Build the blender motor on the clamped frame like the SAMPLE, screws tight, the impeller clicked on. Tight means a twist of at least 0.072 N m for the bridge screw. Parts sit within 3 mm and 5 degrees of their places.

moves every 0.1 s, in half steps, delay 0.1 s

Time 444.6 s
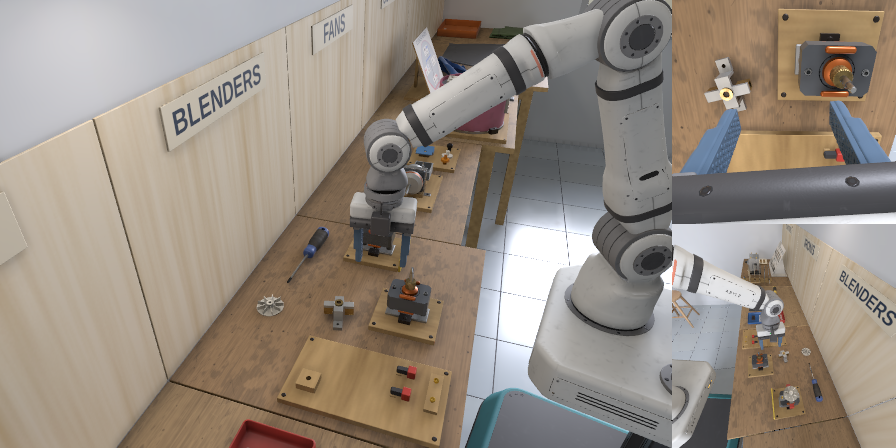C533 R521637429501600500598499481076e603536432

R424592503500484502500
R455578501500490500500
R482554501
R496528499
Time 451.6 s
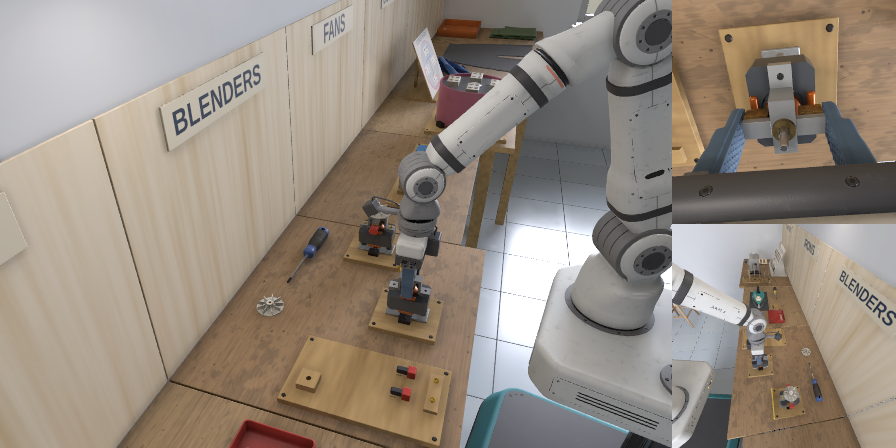C533 R539650429500600500533500594059e611533432

hold
R500500500500500500513
hold
hold
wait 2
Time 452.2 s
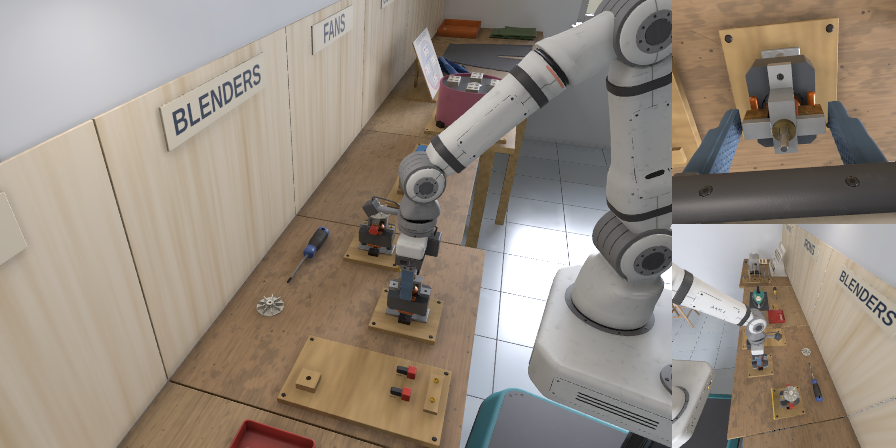C533 R539650429500600500533500594072e611533432

hold
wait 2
R500484500
R500462500
R500434500
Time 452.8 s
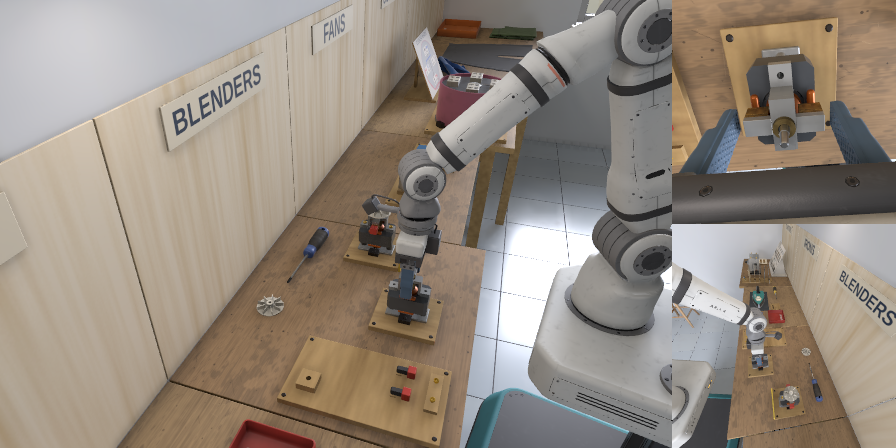C533 R539648429500600500533500594072e611532432

R500416500500500500460
R502428493500500500460
R503456481500500500460
R507494453500500498460
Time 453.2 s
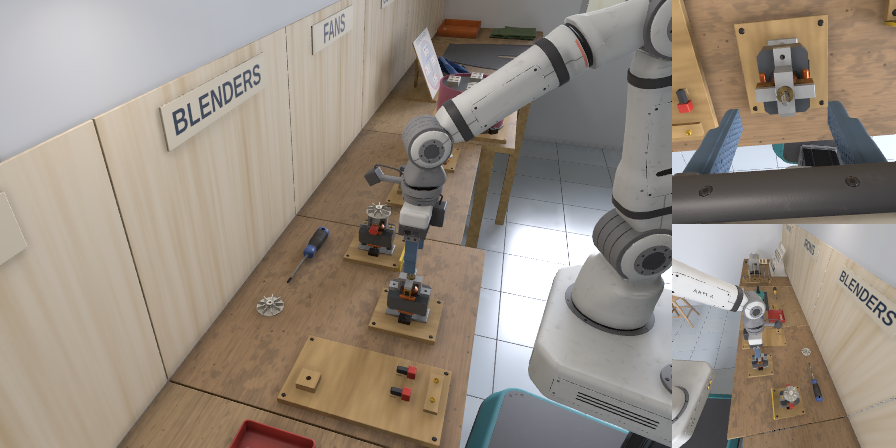C533 R540633428499600500533500594064e620530432

R512526427500500498461
R516550407
R516562399
R519566396500498500500
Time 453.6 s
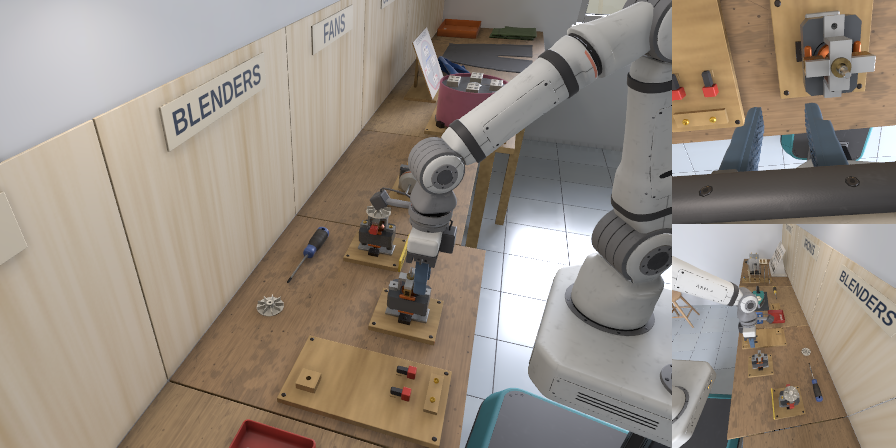C533 R542639411500600500533500594028e619530429

R517568397
R516568401
R515568414
R510556444
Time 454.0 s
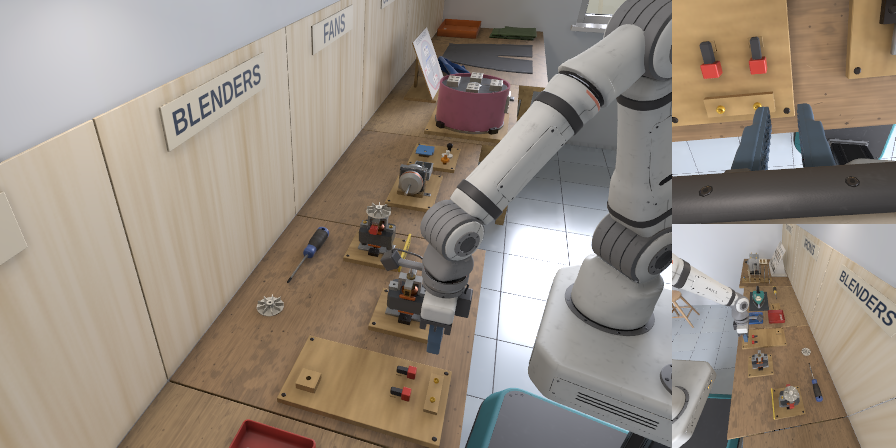C533 R545654390500600501532499595021e610534420

R505540472
R502520491
hold
R500500500
